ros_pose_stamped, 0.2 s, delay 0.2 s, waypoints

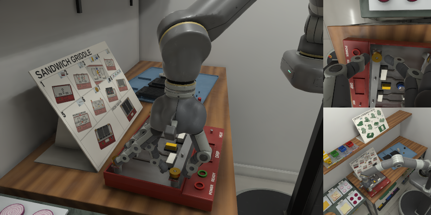R 468 528 945, 0 1 -100, 100 -4 0, 32, tips 0 -29 176, 30 123 159, 0 27 178, -30 124 157. Base. Camera 403 980 1301, 20 -89 -42, -97 -23 3
pose: {position: {x: 0.4680, y: 0.5279, z: 0.9446}, orientation: {x: -0.722, y: -0.692, z: -0.003, w: 0.005}}
gripper: {position: 0.0321}
thumb: {thumb_x: 0.0000, thumb_y: -0.0286, thumb_z: 0.1758}
index: {index_x: 0.0303, index_y: 0.1226, index_z: 0.1589}
middle: {middle_x: 0.0000, middle_y: 0.0268, middle_z: 0.1778}
ring: {ring_x: -0.0303, ring_y: 0.1241, ring_z: 0.1574}
base: {forward: 0.0000, left: 0.0000, turn_left: 0.000}

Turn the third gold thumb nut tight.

pose: {position: {x: 0.4679, y: 0.5275, z: 0.9403}, orientation: {x: -0.499, y: -0.867, z: -0.004, w: 0.005}}
gripper: {position: 0.0349}
thumb: {thumb_x: 0.0000, thumb_y: -0.0306, thumb_z: 0.1758}
index: {index_x: 0.0303, index_y: 0.1253, index_z: 0.1563}
middle: {middle_x: 0.0000, middle_y: 0.0276, middle_z: 0.1781}
ring: {ring_x: -0.0303, ring_y: 0.1241, ring_z: 0.1573}
base: {forward: -0.0001, left: 0.0000, turn_left: 0.001}
